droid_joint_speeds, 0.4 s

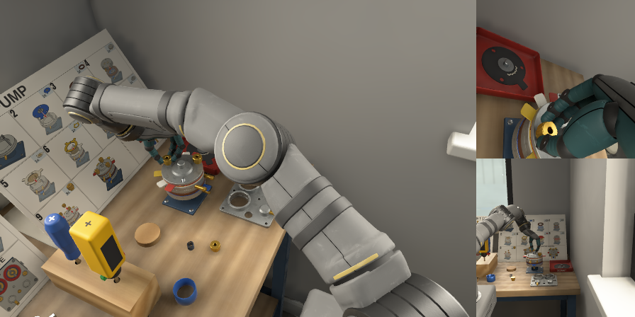R joints -146 -67 -129 46 -75 104 127, 536 -234 108, 1 0 -100, -63 -78 0, 11, tips 11 27 104, 20 50 105, 6 52 106. Torso joints 573. Base. Camera 143 204 638, 33 -64 -69, -90 -43 -3

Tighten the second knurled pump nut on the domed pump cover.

[-0.01, -0.01, 0.01, -0.03, 0.01, 0.02, 0.03, 1.00, 0.003, -0.001, 0.000, 0.000, 0.000, 0.000, -0.001, -0.002, -0.001, 0.000, 0.000, 0.000, 0.000]
